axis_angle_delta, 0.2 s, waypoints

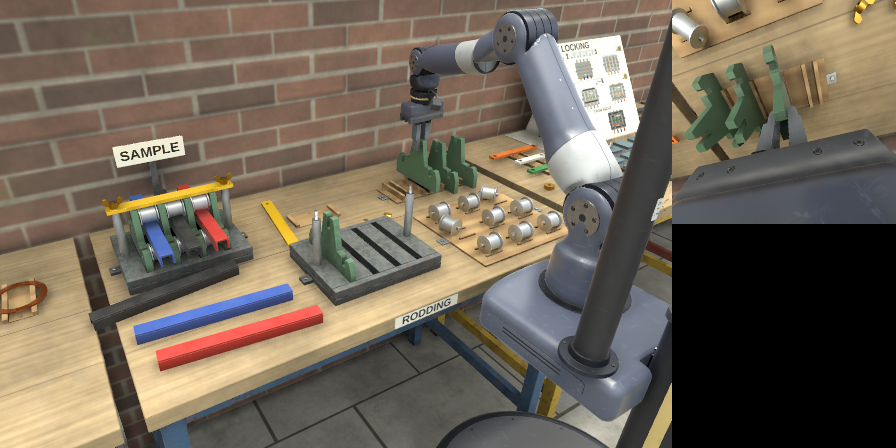R 646 -56 135, 0 -1 -100, 0 100 -1, 14. Base. Camera -373 806 633, 75 -44 -50, -51 -86 0

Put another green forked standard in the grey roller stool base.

position: -8.3 9.1 9.1; rotation: 0.97 0.23 0.04 1.0; gripper: 0.0
base: 0.0 0.0 0.0
